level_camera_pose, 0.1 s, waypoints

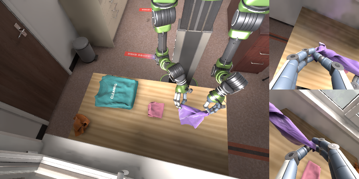R 180 954 340, -15 57 -81, -82 -52 -21, 0, tips 0 -6 146, 12 2 148, -12 3 147. L 353 938 299, -6 93 -37, -100 -8 -3, 0, tips 0 5 145, 12 -5 147, -12 -7 147. Base. Camera 2022, -10 89 44, 99 11 0
R545738335485557419418448479000t500500500i500500500m500500500 L588735325494593463400492497000t500500500i500500500m500500500 B500500500

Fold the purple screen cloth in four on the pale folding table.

R546736337483557420419446479000t500519490i500484492m500486493 L589736327492593464400494505000t500483491i500515493m500514494
